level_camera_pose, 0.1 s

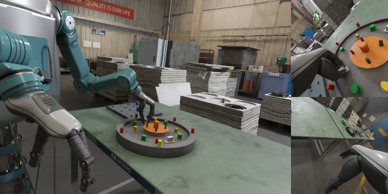R -132 205 288, 0 100 0, 94 0 -34, 96, tips 15 -12 123, 21 106 124, 4 106 125. L 26 293 846, 0 100 0, -88 0 -47, 5, tips 16 -36 124, 25 -57 125, 5 -56 125. Base. Camera 342, 2 21 98, 100 -9 0
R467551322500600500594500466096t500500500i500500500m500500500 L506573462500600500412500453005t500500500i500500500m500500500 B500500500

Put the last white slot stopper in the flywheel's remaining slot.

L506577462499600500412499453000t505465482i495517492m501518490
